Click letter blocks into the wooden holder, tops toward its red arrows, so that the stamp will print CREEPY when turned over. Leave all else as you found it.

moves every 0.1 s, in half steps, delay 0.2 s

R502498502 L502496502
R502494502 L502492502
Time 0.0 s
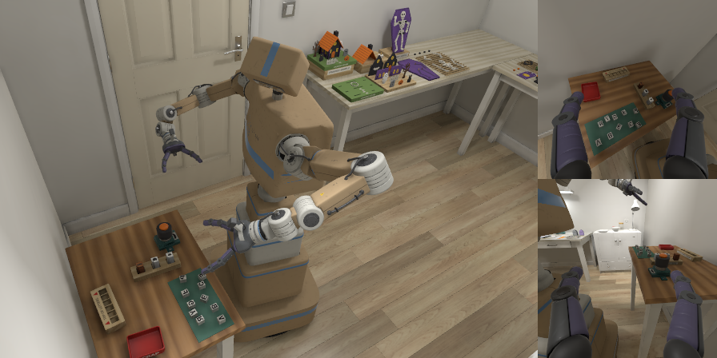C541 R434770569544507411410504456126t500426646i500574647e446748667 L475729434413550505492477597126t500575646i500426647e584672456

R502482502e501490494 L502482502e501490496
R502468502e501478490 L502468502e503478494
R502456502e502466488 L502456502e503468494
R502448502e501462492 L504446503e502460498
R502442502e501460494 L502442502e502458500
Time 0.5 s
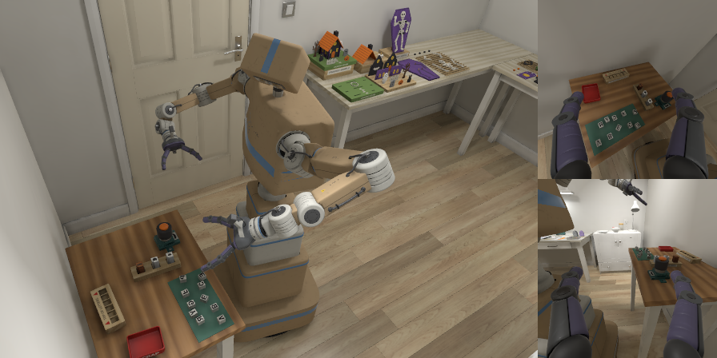C541 R434766569544507411410504456126t500426646i500574647e446746666 L475724434413550505492477597126t500575646i500426647e584669456

R502452502e501460494 L501452504e500462498
R502458502e499460492 L501456504e501464496
R502456502e499460492 L502456502e501462496
R502456502e501460494 L502456502e499462496
R504456503e501460494 L502456502e499460496
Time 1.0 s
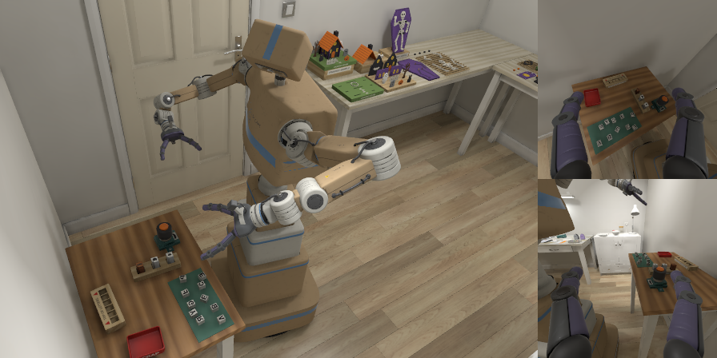C541 R434754569544507411410504456126t500426646i500574647e447736665 L476712434413550505492477597126t500575646i500426647e585659456

R502454502e499458494 L502454502e499460496
R502456502e499458494 L502454502e499462496
R502456502e499460494 L501454504e501462496
R502456502e499460492 L501456504e499460496
R502460502e499460492 L502462502e499462496
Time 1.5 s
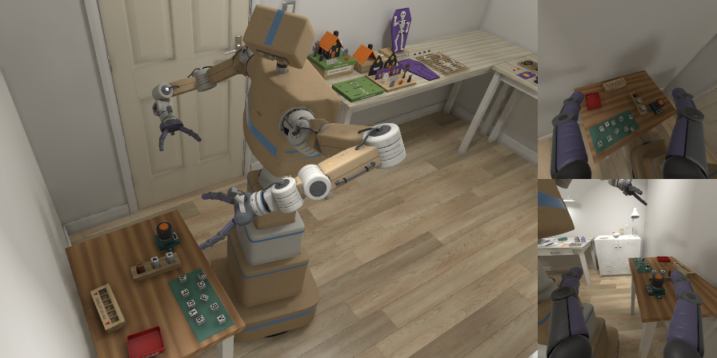C541 R434742569544507411410504456126t500426646i500574647e447725664 L475701434413550505492477597126t500575646i500426647e586649455

R502468502e499462490 L502468502e497466494
Re499480490
hold
hold
hold
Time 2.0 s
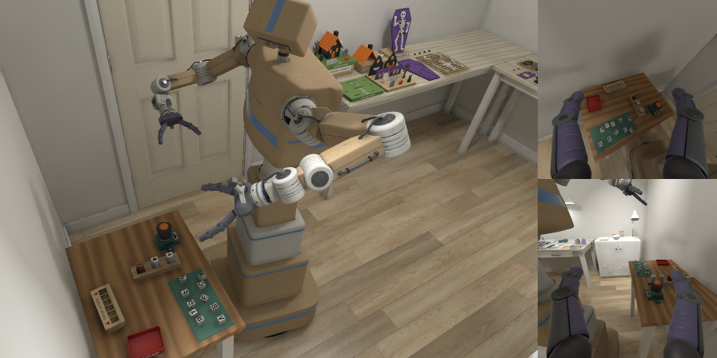C541 R434736569544507411410504456126t500426646i500574647e448716662 L475694434413550505492477597126t500575646i500426647e585640454

hold
R501502522509506505500t500509500i500491500
R498510540519512511500t500512500i500488500e520492555
R498516556525514512500t500511500i500489500e526484570
R497520564529516512500t500508499i500490499
R497524564531518512500t500506500i500489500
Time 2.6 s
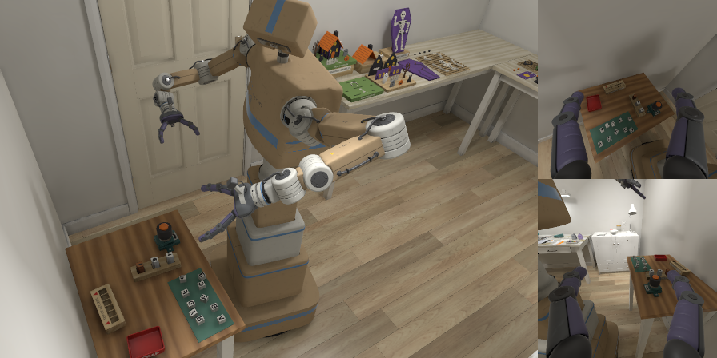C541 R433737573540514410409503460115t500434647i500566647e450716668 L475694434413550505493477597126t500575646i500426647e586640455

R495528564533518513500t500505500i500489500
R495532564535518511500t500506500i500488500
R495532562533518511500t500507500i500489500
R495538562533518509500t500508500i500489500
R497544562533518507500t500508500i500488500
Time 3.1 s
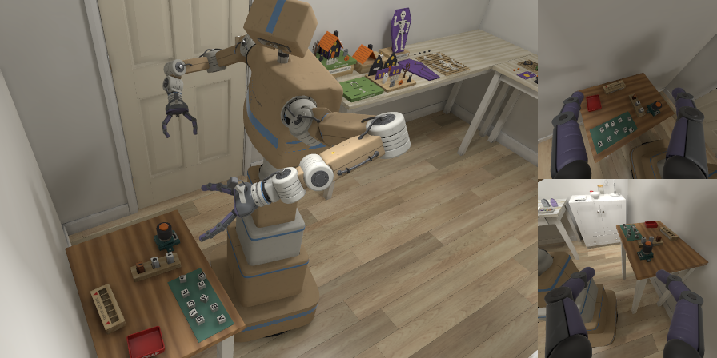C541 R431745589523544413403502476088t500444646i500550647e458711684 L475694434413550505492477597126t500575646i500426647e585640455

R495552562535518507500t500508500i500488500
R496562560533516507500t500508500i500488500
R497566550528514504500t500508500i500488500
R499566538522512501500t500511500i500488500
R501556522514506502500t500512500i500494500
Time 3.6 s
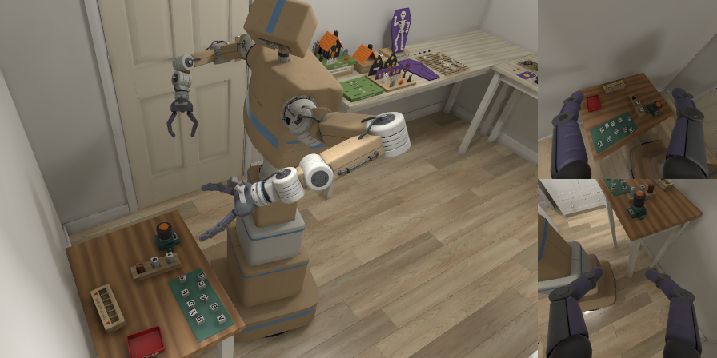C541 R429759605506569428400500492059t500457646i500532647e464705693 L475694434413550505492477597126t500575646i500426647e585640454

R501544510506502501500t500512500i500495500
R501524504502502500500t500512500
Rt500510497i500483494
Rt500504500i500499500
Rt500501500
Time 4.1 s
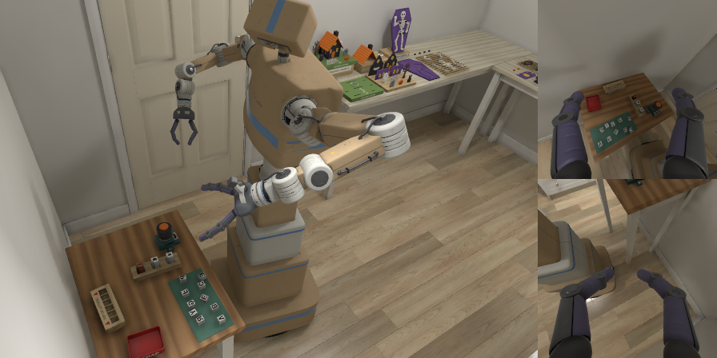C541 R429773611502576435400500497031t500474646i500521647e466708693 L475694434413550505492477597126t500575646i500426647e585640454

hold
hold
R502496502
R502494502i500501500
hold
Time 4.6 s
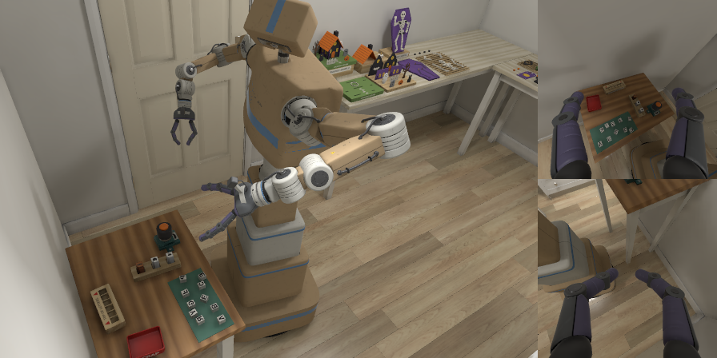C541 R429773611501576436400500498024t500479646i500520647e466708693 L475694434413550505492477597126t500575646i500426647e585640455

hold
hold
B500500503
B502502511
B504504524
B506506537
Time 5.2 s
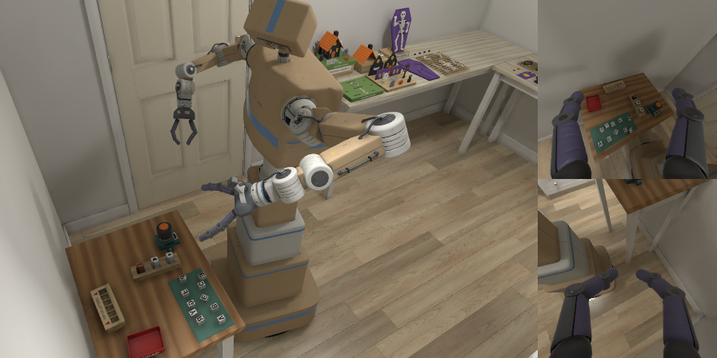C541 R429773611501576436400500498025t500479646i500521647e466708693 L476694434413550505492477597126t500575646i500426647e586640455

B507508548
B509510559
B510512567
B511513574
B511514578
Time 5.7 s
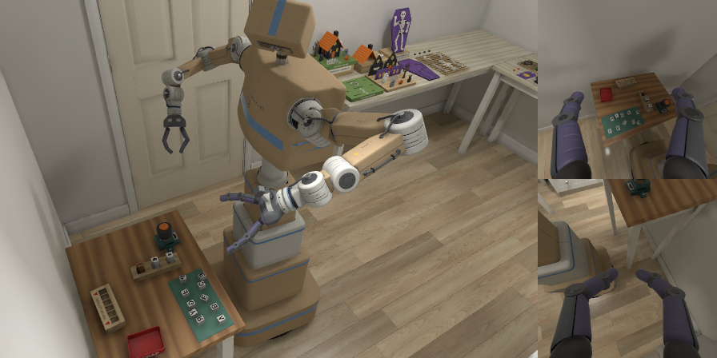C541 R423773592511576436401500484025t500479646i500521647e448708678 L494694424414550492479477595126t500575646i500426647e600640460

B511514580
B512514581
B511513576
R502498502 B510512572
B510511565
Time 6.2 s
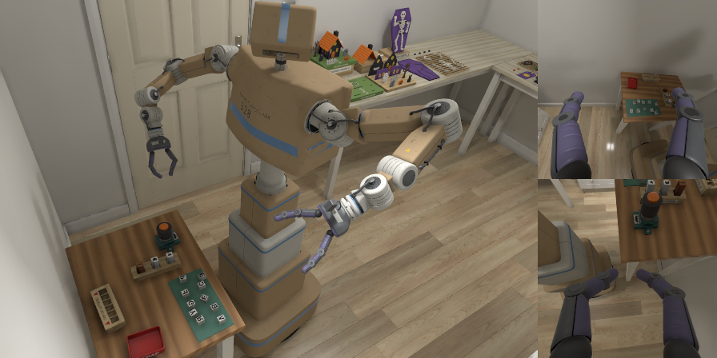C541 R419773553528576442410500457025t500479646i500521647e419708643 L535694411419550468453477585126t500575646i500426647e627640476

B509510559
B507509548
B505506537
B504504524
B502502511
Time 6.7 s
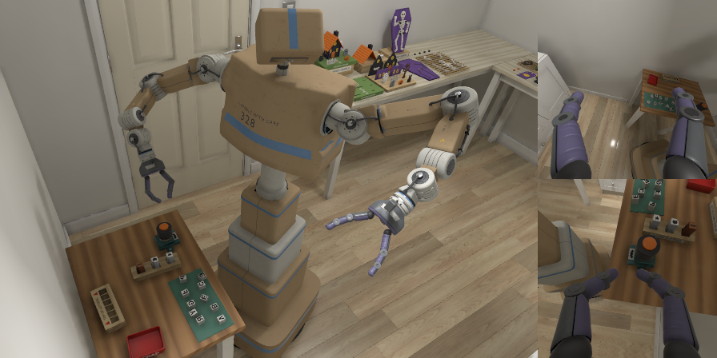C541 R425773522540576450422500437025t500479646i500521647e404708610 L570694410428550451435477572126t500575646i500426647e644640494

B502501507
B503500515
B506500528
B509501541
B512502552
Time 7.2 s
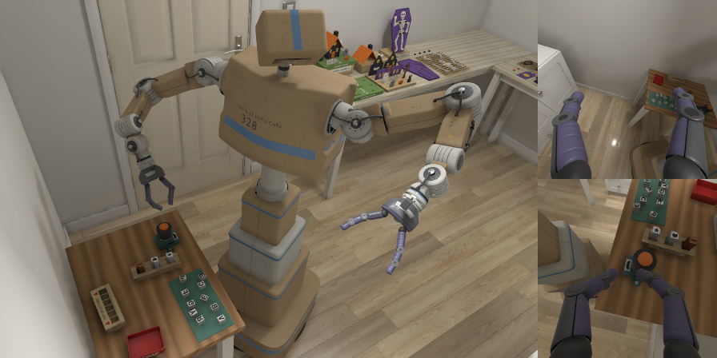C541 R427773514543576452426500433025t500479646i500521647e401708600 L579694411432550447430477568126t500575646i500426647e648640499

B514502561
B516503570
B516503575
B517503579
B518503579
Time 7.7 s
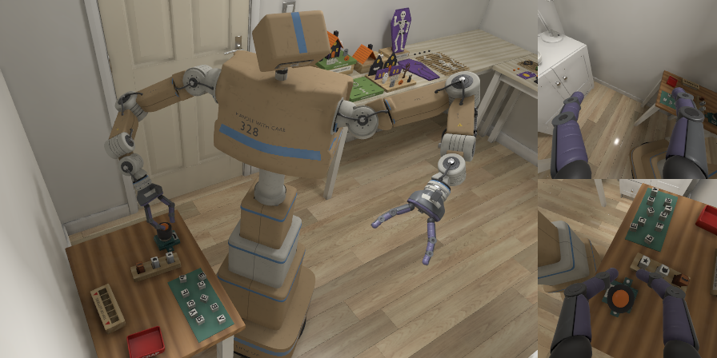C541 R434773489552576462441500419025t500479646i500521647e392708568 L603694418443550434418477553126t500575646i500426647e654640518

B518503580
B516503575
B516503572
B514503563
B512502554
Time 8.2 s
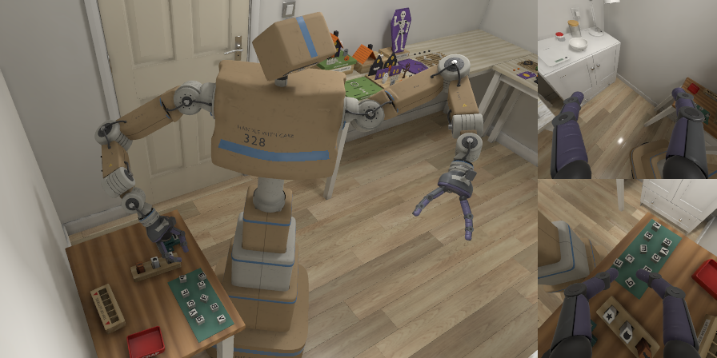C541 R453773457561576478466500406025t500479646i500521647e390708522 L635694436464550421407477528126t500575646i500426647e656640546

B509501543
B507501532
B504501518
hold
hold
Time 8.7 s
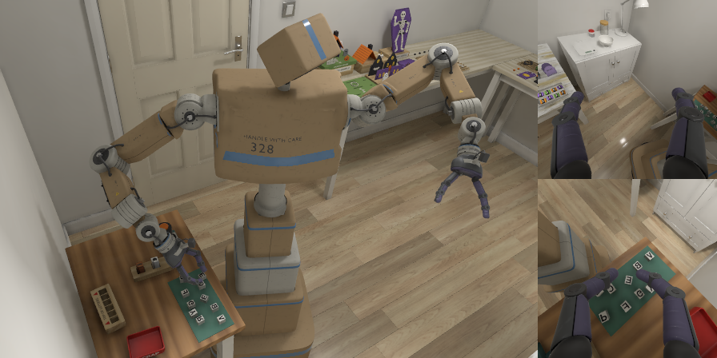C541 R469773440564576489483500401025t500479646i500521647e396708492 L652694453479550416403477511126t500575646i500426647e652640565

hold
hold
hold
hold
hold
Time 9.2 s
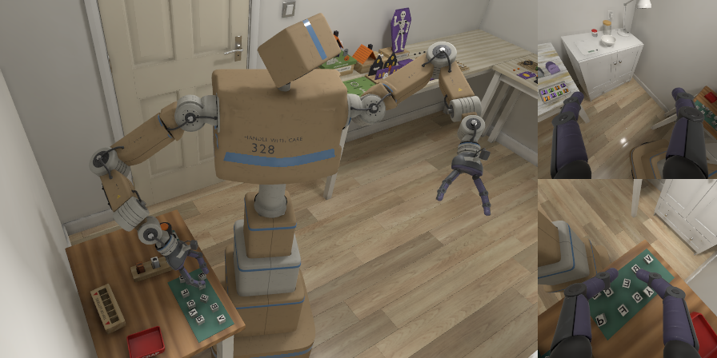C541 R471773439564576490485500401025t500479646i500521647e397708490 L653694454480550416403477510126t500575646i500426647e652640566

hold
R498518502500502500500
R496540501
R498558502500504500500
R498568500
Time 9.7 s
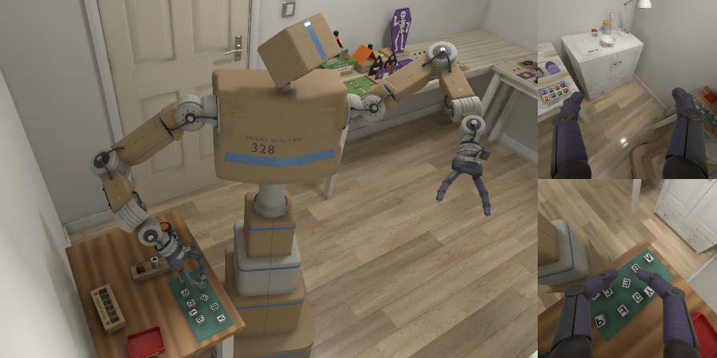C541 R471775439564576490484500401025t500479646i500521647e397708490 L653694454480550416403477510126t500575646i500426647e652640566

R498568502
R498558502
R500546502
R500534500
R498520502
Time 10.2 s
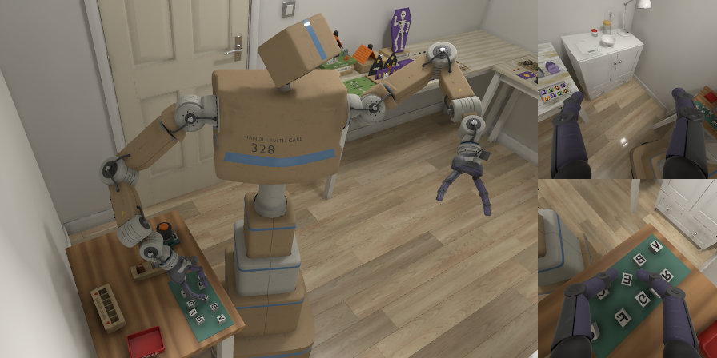C541 R470792439564576489483500402025t500479646i500521647e402716491 L653694454480550416403477510126t500575646i500426647e652640566

R498508502
hold
hold
hold
R498506500500502502500
R496516499500504502500
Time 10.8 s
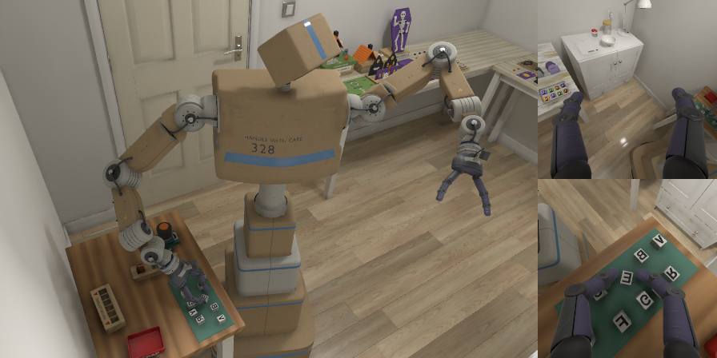C541 R470796439563576489482500402025t500479646i500521647e404719491 L653694454480550416403477510126t500575646i500426647e652640566

R496520501
R498520502
R500514502
R500508502
hold
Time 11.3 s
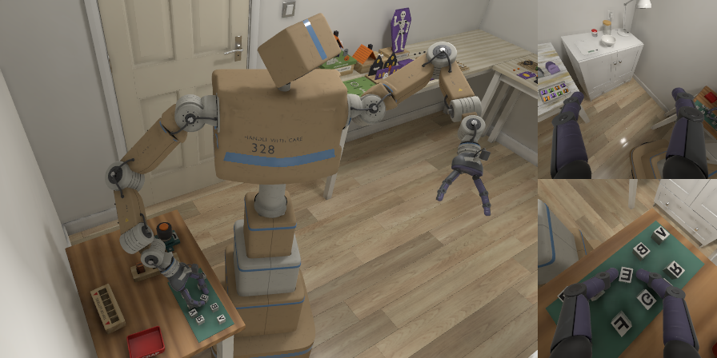C541 R470801439563577488481500402025t500479646i500521647e406720491 L653694454480550416403477510126t500575646i500426647e652640566

hold
R500498502
hold
Rt500504500i500494500
hold
Rt500504501
Rt500504500i500494499
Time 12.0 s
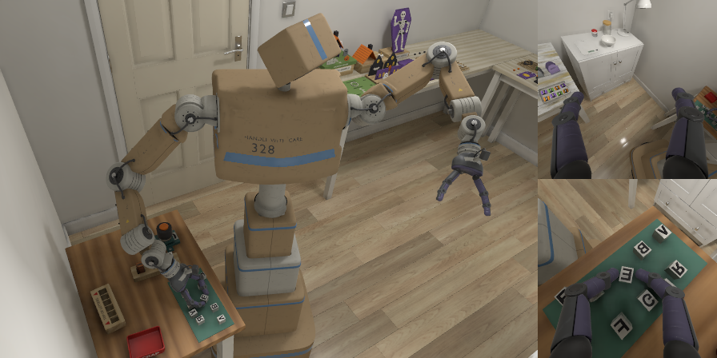C541 R470802439563577487481500402021t500480646i500518647e406721491 L653694454480550416403477510126t500575646i500426647e652640566

Rt500502500i500494500
Rt500505498i500492497
Rt500510496i500485493
Rt500515493i500479489
R498496502t500514494i500480490
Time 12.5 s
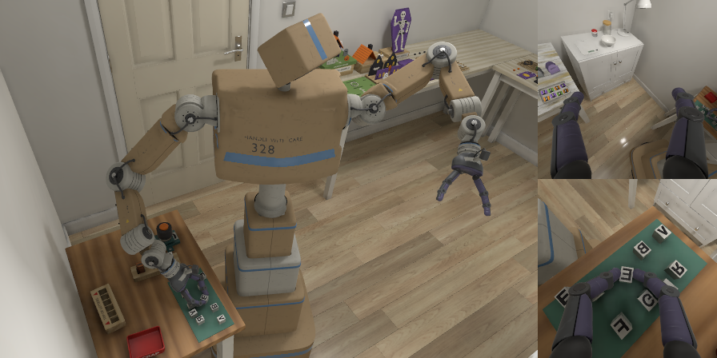C541 R470802439563577487481500402014t500483646i500514647e406721491 L653694454480550416403477510126t500575646i500426647e652640566

R498480502t500514494i500480491
R496462501500504500500
R476450501500520500500
R456448500500538498500
R439454500500552498500
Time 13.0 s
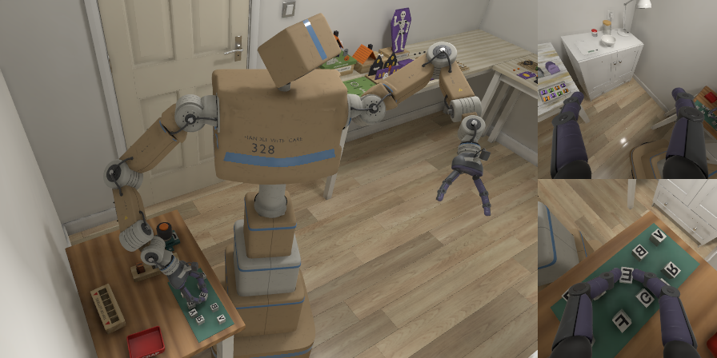C541 R469797438562577486478500402012t500484646i500513646e404719492 L653694454480550416403477510126t500575646i500426647e652640566

R434466499500558500500
R432476496500562500500
R430482496498564500500
R432486496498562500500e480468544
R432488496498562500500
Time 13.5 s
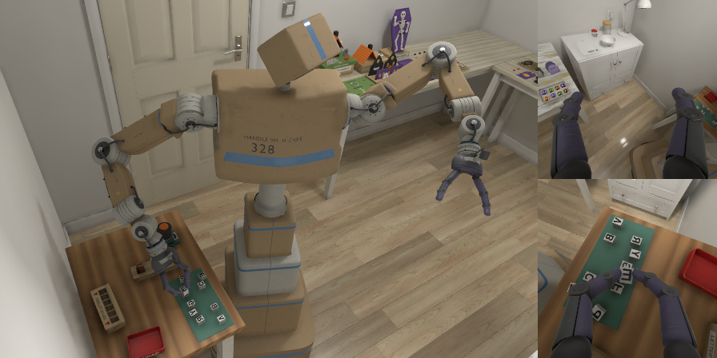C541 R453788437548577459435500424012t500484646i500513646e393709506 L653694454480550416403477510126t500575646i500426647e652640566

R432490494498562500500
R432494496500562500500
R434496497500562500500
R434496495500562502500
R432496494500562502500
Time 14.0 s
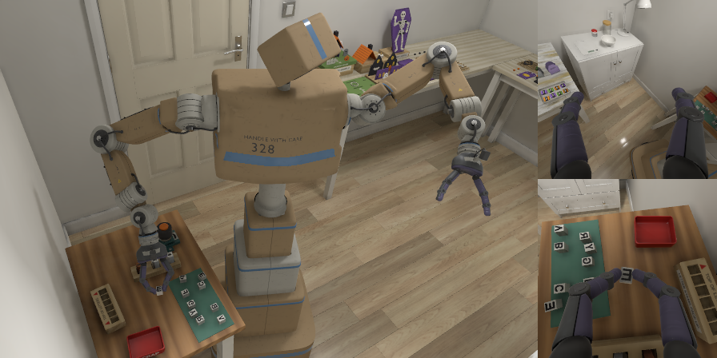C541 R432785434516577438403501476012t500484646i500513646e390705518 L653694454480550416403477510126t500575646i500426647e652640566

R434498495500560502500
R432500492500562502500e544564532
R435500491500562502500e565586537
R432502492500564502500e581594528
R432506492500562502500e580582505
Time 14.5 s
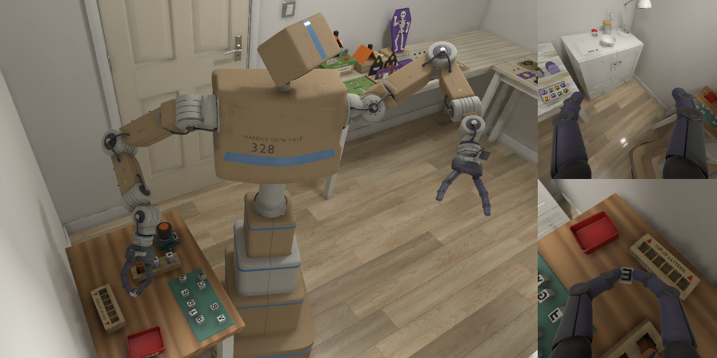C541 R415785432483577439404500526012t500484646i500513646e395713523 L653694454480550416403477510126t500575646i500426647e652640566

R435510491500560500500e571568482
R439514491500558500500e554548461
R453520491500544502500e532530456
R469522494500528502500
R484516498
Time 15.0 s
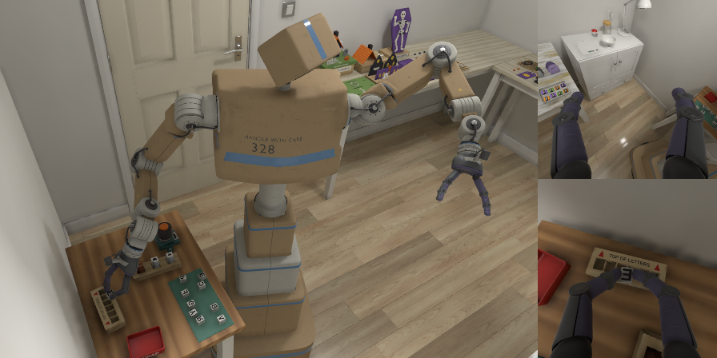C541 R398788431455578456431500572012t500484646i500513646e414732524 L653694454480550416403477510126t500575646i500426647e652640566

R494508499500504502500
hold
hold
hold
hold
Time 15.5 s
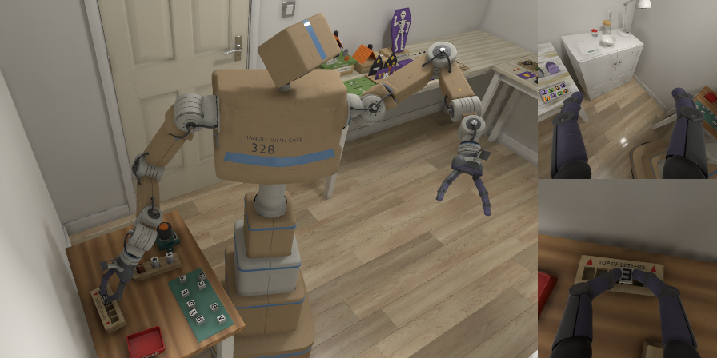C541 R395792430450577460437500578012t500484646i500513646e415734519 L653694454480550416403477510126t500575646i500426647e652640566

R498504502
R498510502
R498512502
R500512502
R500510502
R500508502
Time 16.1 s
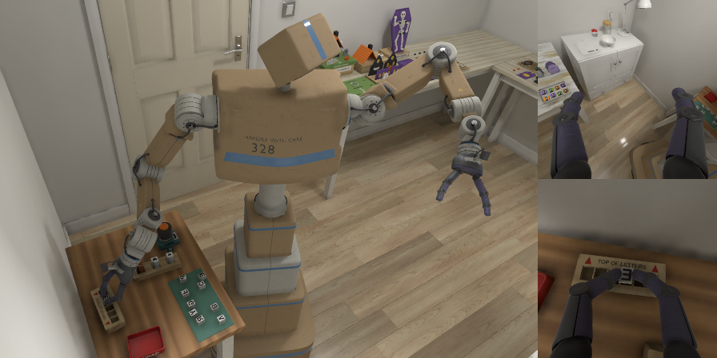C541 R395794430450577460437499578012t500484646i500513646e416734519 L653694454480550416403477510126t500575646i500426647e652640566

R498506502
R498504502
R500502502
R500500502
hold
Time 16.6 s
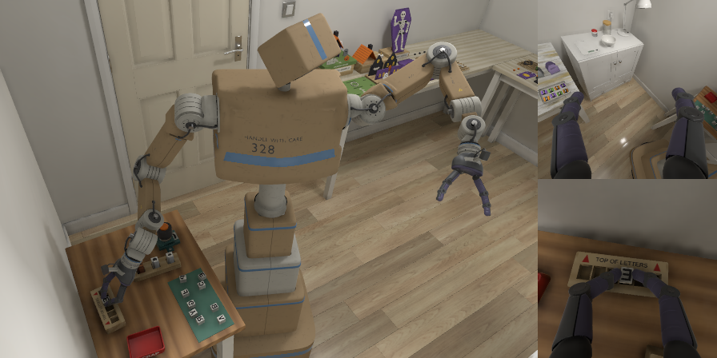C541 R395796430450577460437500578012t500484646i500513646e417735518 L653694454480550416403477510126t500575646i500426647e652640566

hold
Rt500507497i500489496
Rt500501500i500499500
Rt500498500i500502500
Rt500496500i500504500
Rt500496500
hold
